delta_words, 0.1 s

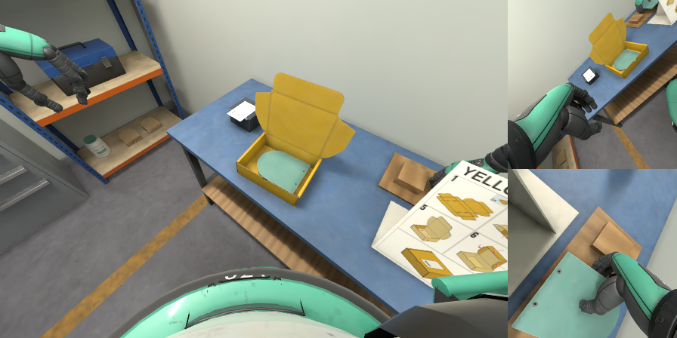R 645 518 269, 36 88 -31, -68 48 56, 64, tips 15 8 124, 21 87 126, 4 87 125, -13 87 122, -28 88 109. L -353 208 305, 0 100 0, -77 0 -64, 26, tips 15 -26 124, 21 -67 125, 4 -68 125, -13 -68 121, -27 -70 109. Base. Head -5 52. Camera 563, 0 82 58, 100 0 0

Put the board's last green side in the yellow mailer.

R right 4 up 1 near 3 tipnear 5 tipright 6t500500500i501500500m500500500r500500500 L right 0 close 1t500500500i500500500m500500500r500500500l500500500 B500500500
